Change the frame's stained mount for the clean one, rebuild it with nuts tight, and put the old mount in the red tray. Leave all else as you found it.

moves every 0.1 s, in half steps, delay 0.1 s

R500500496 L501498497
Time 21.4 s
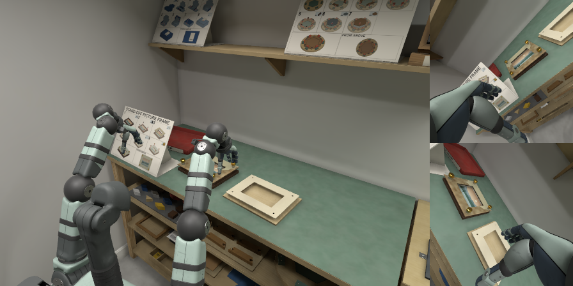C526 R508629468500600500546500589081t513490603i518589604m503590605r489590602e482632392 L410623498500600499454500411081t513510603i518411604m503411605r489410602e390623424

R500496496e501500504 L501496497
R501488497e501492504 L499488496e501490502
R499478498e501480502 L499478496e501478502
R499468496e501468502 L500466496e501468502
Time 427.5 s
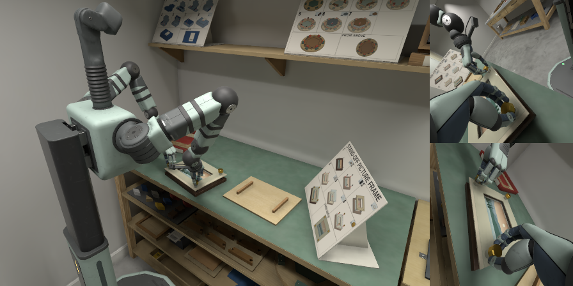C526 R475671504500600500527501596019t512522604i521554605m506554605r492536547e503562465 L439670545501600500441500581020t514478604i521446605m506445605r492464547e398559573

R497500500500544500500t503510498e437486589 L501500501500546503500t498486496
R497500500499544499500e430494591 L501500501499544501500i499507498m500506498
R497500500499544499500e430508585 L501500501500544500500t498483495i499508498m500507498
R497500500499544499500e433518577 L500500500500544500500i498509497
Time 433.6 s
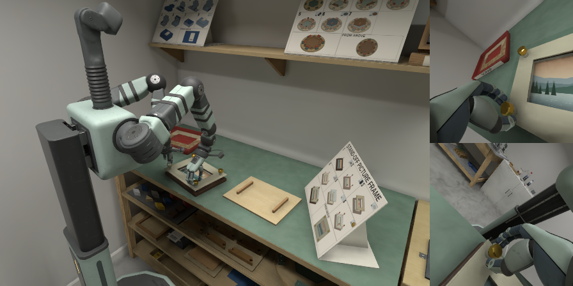C526 R476671505500600500430500428028t513519604i520559605m505559605r492534555e476561494 L440670545500600500512500401028t513482604i520442605m505441605r492466555e433566540

Rt499504500i500495500m500495500 Li500504500m500505500
Lt500497500m499500500
Ri500499500m500499500 Lt500497500i500501500m500499500
Rt501504499i499497499m500498499 Lt500497500i500499500
Rt501511497i499494498m500495498r500500498 Li500502499m500504499
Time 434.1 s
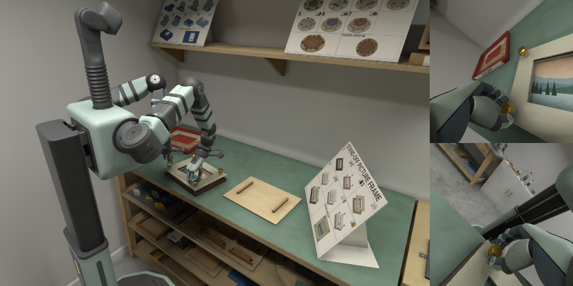C526 R476671505500600500430500428021t513523604i520556605m505556605r492534555e476561494 L440670545500600500512500401023t513477604i520443605m505441606r492466555e433566540

Rt502517494i499491497m500491496 Lt500493498i499506499m500507498r500500498
Rt501516495r500500497 Lt500495498i499505499
Ri499490498m499491497 Lt500494498r500500497
Rr500500498 Lt501492498i499505499
Rr500500498 Lt501490498m500506498r500500498
R499498499i498490497r500500498 Lt501489497i499506498m500507497r500500498
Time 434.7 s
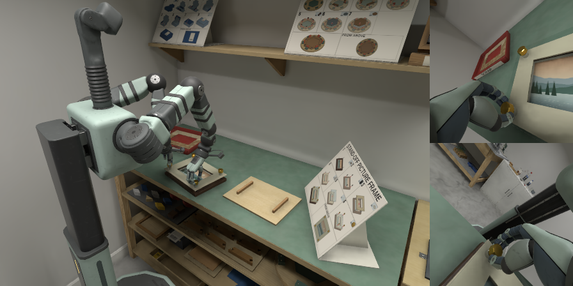C526 R476671505500600500430500428018t513524604i520555605m505555605r492534550e476561494 L440670545500600500512500401019t513476604i520445605m505443605r492466551e433566540

Lt501488497i499507498m500508498r500500498
Rr500500498 Lt501487496i499508498m499508497r500500498
Lt501486496m499509497r500500498
R497498500500528500500 L499500499500528500500r500500498
R497498500501570499500t501516495r500501499 L500500500500572500500r500499498
R499498499503596500500 L500500500500596500500
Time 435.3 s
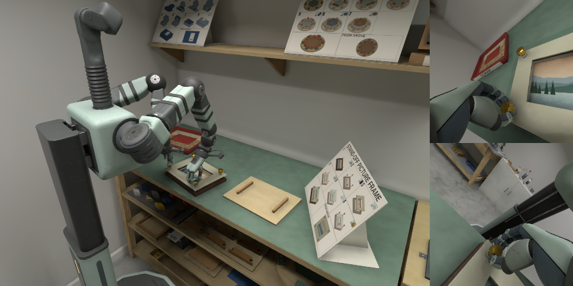C526 R476671505500600499420500440018t513524604i520555605m505554605r492534549e483561489 L440670545500600500496500400019t514476604i520445605m504444605r492466549e432565539

R497498500501602501500 L500500500500600500500e473490549
R496498502499590501500 L500500500500590500500
R496498502500566500500t502515495i499492497m500493497r500501499 L499502501500568500500t500485495r500499499e452488571
R496498502500550500500 L497502503500552500500e449482559
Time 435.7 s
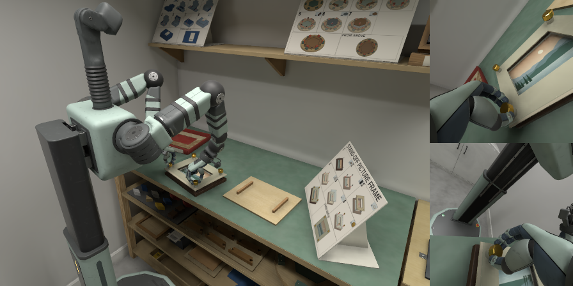C526 R475671504500600499400500505018t512524604i520554605m505554605r492535548e497561474 L440670545500600500433500425018t513476604i519447605m504444605r492465548e425562551

R499496501500544500500 L499502501500546500500e442480558
R499496501501544501500 L499500501500544500500e430484568
R497498503501546499500 L499502501500544500500e423492573
R497496503501546499500 L500502503500546500500e421500566
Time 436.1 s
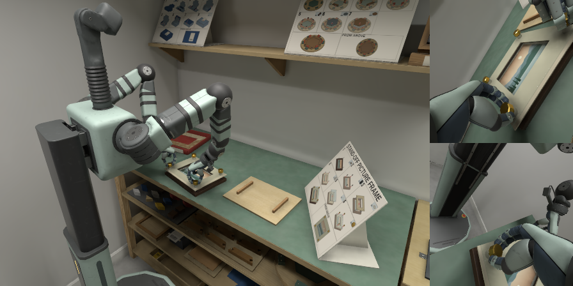C526 R475672504500600500409500542018t512524604i520554605m505554605r492536547e502561466 L440670545499600500410500456018t514477604i520447605m504445605r492464547e412559563

R497496503500546500500 L500500503500548500500
R497496503500546500500 L500500503499548499500
R499496501500550500500 L500502503497552500500t498484495m501506498
R499498501501570501500 L500502503499572501500
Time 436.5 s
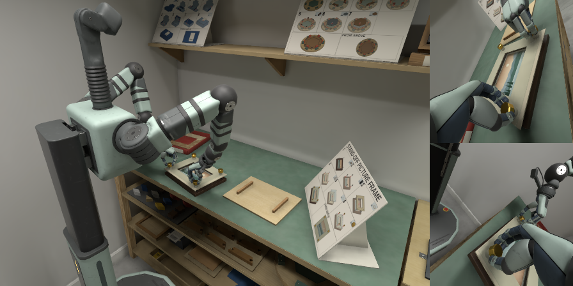C526 R475672505500600499427501568018t512523604i520554605m505554605r492536547e505561459 L440670545500600500401500485018t514477604i520447605m504445605r492464547e396561574

R499498501503590500500 L500502503499592501500
R499498501501602499500t502517495e512514481 L500502503499604499500
R499498501500604500500 L500500503497606500500
R499496501500584500500 L502500504499586501500t497485495
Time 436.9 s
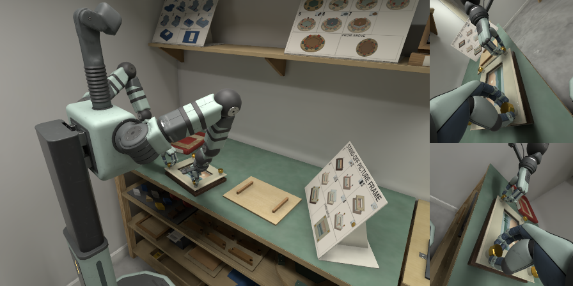C526 R475672505500600500495500600018t511523604i520554605m505554604r492536547e507564456 L439670545500600500419500559019t514477604i520447605m505445605r492464547e393560575

R499498501500560500500e483498544 L503500503499562501500
R497498500500548500500 L501500501499548501500
R496498499500544500500 L500500500500546500500
R496500499499544499500 L501500499500546500500
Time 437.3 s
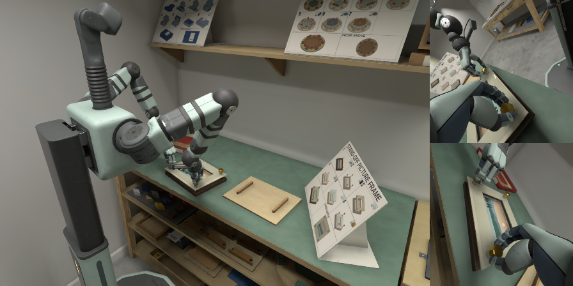C526 R475672505499600500531500595018t510524604i520554605m505554605r492536547e502562468 L439670545500600500445500583019t514477604i520446605m505445605r492464547e399560573

R497500497499544499500t505516495e429488595 L501500499499544501500
R497500497499542499500e436506582 L501500499499544501500
R497500497500542500500e436516577 L501500499500544500500
R497498497500544500500e431516570 L503500497500544500500
